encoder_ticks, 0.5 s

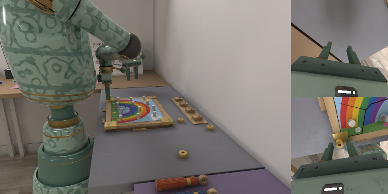R joints 61 -19 -109 88 89 -100 144, 193 151 43, 0 -1 -100, 1 -100 1, 40. L joints 82 76 -111 118 90 -73 11, 340 369 85, 0 -1 -100, -83 -55 1, 50. Torso joints 372. Base. Camera 221 -924 357, 15 95 -29, 99 -16 -1
2745,1836,804,3047,3061,907,3691,40,2985,2908,781,3385,3076,1223,2176,50,372,0,0,2048

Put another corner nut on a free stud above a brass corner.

2775,1851,821,3084,3091,889,3707,40,2985,2908,781,3385,3076,1223,2176,50,372,0,0,2048
